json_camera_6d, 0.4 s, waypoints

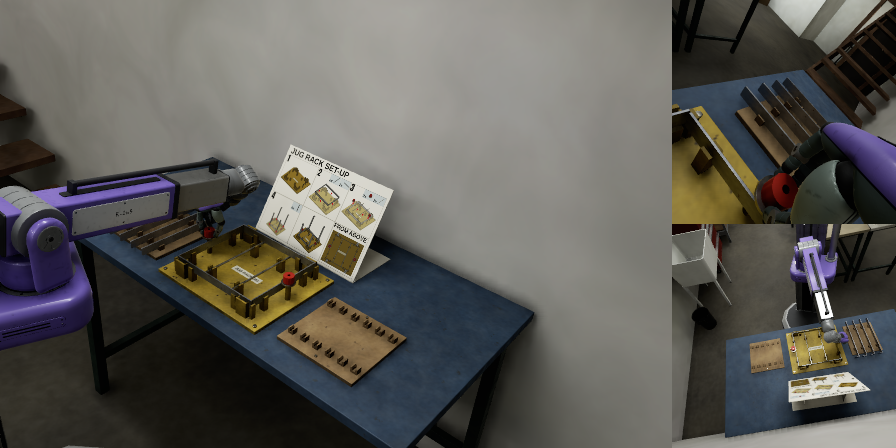R -381 23 1939, -9 86 50, -92 -26 30, 24, tips 14 28 122, 21 68 123, 3 66 123, -12 62 119, -27 64 108. Base. Camera 1105, 9 -86 -50
{"arm": {"position": [-0.381, 0.023, 1.939], "rotation": [-0.387, 0.433, -0.814, -0.918, -0.263, 0.296], "gripper": 0.024, "thumb": [0.014, 0.028, 0.122], "index": [0.021, 0.068, 0.123], "middle": [0.003, 0.066, 0.123], "ring": [-0.012, 0.062, 0.119], "little": [-0.027, 0.064, 0.108]}, "base": [0.000, 0.000, 0.000]}

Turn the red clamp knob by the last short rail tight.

{"arm": {"position": [-0.382, 0.023, 1.938], "rotation": [-0.652, 0.330, -0.683, -0.753, -0.383, 0.535], "gripper": 0.009, "thumb": [0.017, 0.050, 0.115], "index": [0.021, 0.058, 0.121], "middle": [0.004, 0.059, 0.121], "ring": [-0.013, 0.062, 0.119], "little": [-0.027, 0.063, 0.108]}, "base": [0.000, 0.000, 0.000]}
